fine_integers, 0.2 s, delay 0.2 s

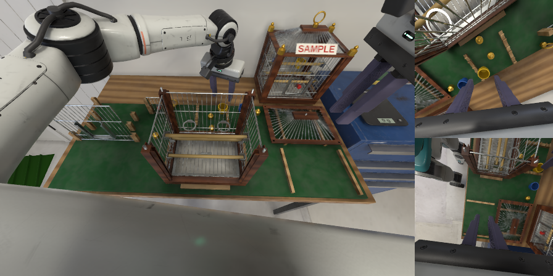R 397 -256 1103, 0 0 -100, 100 9 0, 23. L 616 5 934, 21 -8 -97, 32 95 0, 56. Base. Head 7 57. Camera 139 9 1350, 54 7 -84, 12 -99 0
39721,-25631,110265,-21150,-23200,-7,2257,61638,535,93430,4671,28774,-607,5602,0,0,0,1218,9984

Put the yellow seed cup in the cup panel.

39709,-25645,110273,-21149,-23195,-7,2257,62220,557,89922,6134,28290,-778,5602,0,4,2,1201,9977
